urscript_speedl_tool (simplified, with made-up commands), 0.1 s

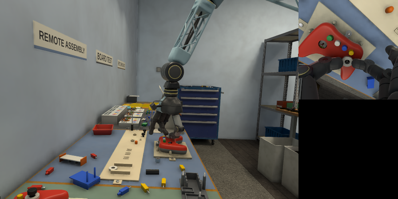R 91 253 832, -1 100 3, -53 -3 85, 17, tips 0 -23 158, 30 94 176, 0 17 160, -30 107 171. Camera 1103, 0 11 99, 100 -3 0

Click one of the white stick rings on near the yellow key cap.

speedl(in_tool([0.000, 0.000, 0.017, 0.00, 0.00, 0.00]), a=5)
rq_move(251)
set_thumb([0.000, 0.000, 0.000])
set_index([0.000, 0.000, 0.000])
set_middle([0.000, -0.010, -0.005])
set_ring([0.000, 0.000, 0.000])
